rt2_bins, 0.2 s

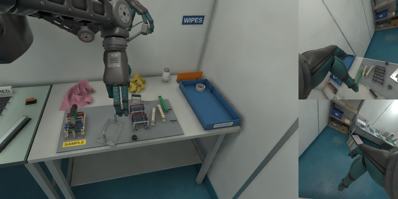R 441 -391 1235, 12 8 -99, -22 -97 -11, 96, tips 15 -12 123, 23 106 124, 6 106 125, -10 40 66. L 567 96 1271, 1 -15 -99, -74 66 -10, 96, tips 15 12 123, 21 -106 124, 4 -106 125, -13 -107 122. Base. Camera 406 -808 1568, 20 75 -63, 98 -21 5

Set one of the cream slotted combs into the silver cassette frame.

0 128 128 123 143 125 114 0 128 128 128 128 128 128 128 128 128 128 128 128 128 128 128 128 128 128 0 128 128 128 128 128 128 128 128 128 128 128 128 128 128 128
